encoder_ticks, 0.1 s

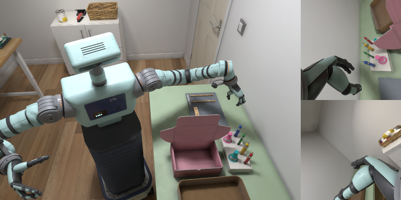R joints -1 79 32 136 85 -25 121, 413 -244 1269, 29 95 10, 96 -29 -2, 81, tips 13 -10 103, 18 89 104, 3 90 105. L joints -17 62 63 114 101 -125 48, 264 627 1060, -13 17 -98, -91 -41 5, 40, tips 12 -13 104, 21 -66 105, 5 -66 105. Torso joints 248. Base. Camera 751 -40 1804, -65 26 -72, 39 92 -2
2034,2951,2416,3591,3013,1760,3419,81,13,-10,103,18,89,104,3,90,105,1852,2749,2759,3340,3202,626,2596,40,12,-13,104,21,-66,105,5,-66,105,248,0,0,2048

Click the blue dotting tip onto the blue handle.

2034,2951,2415,3592,3013,1760,3420,81,13,-10,103,18,89,104,3,90,105,1845,2752,2763,3340,3211,622,2601,40,12,-13,104,20,-65,105,5,-66,105,248,0,0,2048
